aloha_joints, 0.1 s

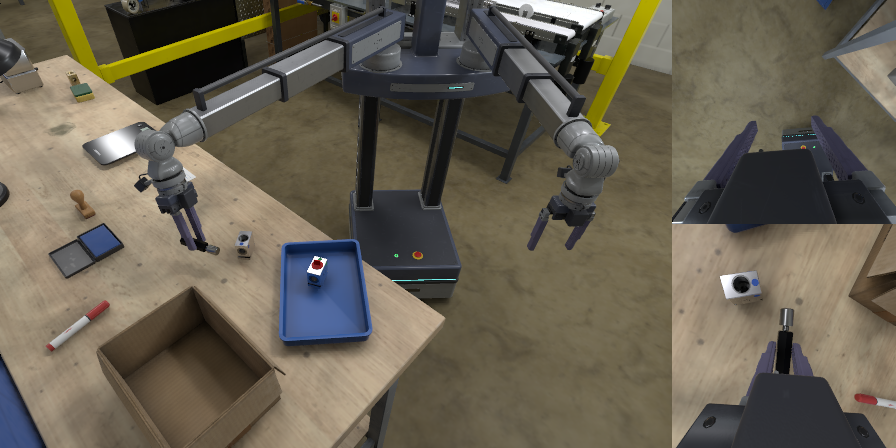R joints 39 233 228 16 -86 -107, 774 -670 968, 23 18 -96, 91 -40 14, 23. L joints 0 156 187 0 -90 0, 794 169 959, 0 0 -100, 0 -100 0, 80. Torso joints 708. Camera 1444 -356 1663, -72 2 -69, 2 100 0
[0.000, 0.156, 0.187, -0.001, -1.571, 0.001, 1.00, 0.680, 0.233, 0.228, 0.287, -1.506, -1.862, 0.29, 0.708]

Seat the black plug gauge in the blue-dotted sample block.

[0.000, 0.155, 0.187, 0.000, -1.571, 0.000, 1.00, 0.659, 0.219, 0.214, 0.219, -1.409, -1.880, 0.00, 0.708]
